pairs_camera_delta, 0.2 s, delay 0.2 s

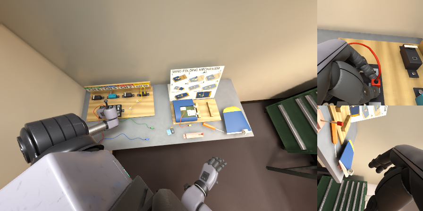R 317 355 579, 86 21 47, 14 -97 19, 96, tips 15 -12 123, 26 105 124, 5 106 125, -16 106 122, -40 102 103. L -441 16 878, -13 -30 94, 93 -38 0, 0, tips 15 -37 124, 21 -58 126, 5 -45 64, -12 -43 56, -28 -40 52. Base. Head 46 69. Camera 873, 0 -36 -93

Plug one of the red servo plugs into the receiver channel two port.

R: position x=+0 y=+0 z=+0 index index_x=+0 index_y=+0 index_z=+0 ring ring_x=+0 ring_y=+0 ring_z=+0 | L: position x=+1 y=+5 z=+8 rotation rx=+0.1 ry=-0.6 rz=+0.3 grip=+1 thumb thumb_x=+3 thumb_y=-15 thumb_z=-5 index index_x=-1 index_y=+14 index_z=-5 middle middle_x=+0 middle_y=+1 middle_z=+0 ring ring_x=+0 ring_y=+0 ring_z=+0 little little_x=+0 little_y=+1 little_z=+0 | base forward=+0 left=+0 turn_left=+0.0
